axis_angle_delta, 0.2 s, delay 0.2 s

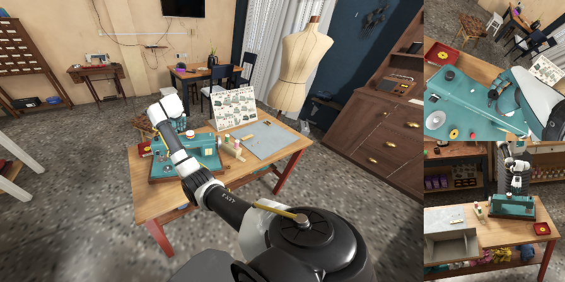R 648 -298 245, 0 0 -100, 87 -49 0, 20, tips 15 29 124, 21 63 125, 4 65 126, -12 58 121, -28 61 109. Base. Head -39 38. Camera 77 -57 682, 58 -50 -64, -63 -77 2

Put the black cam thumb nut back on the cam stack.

position: -3.0 -5.0 3.0; rotation: 0.03 0.77 0.64 0.7; gripper: 0.5; thumb: 0.1 1.3 -0.3; index: 0.0 -0.7 -0.2; middle: 0.0 -0.5 -0.2; ring: 0.0 0.1 0.0
base: 0.0 0.0 0.0
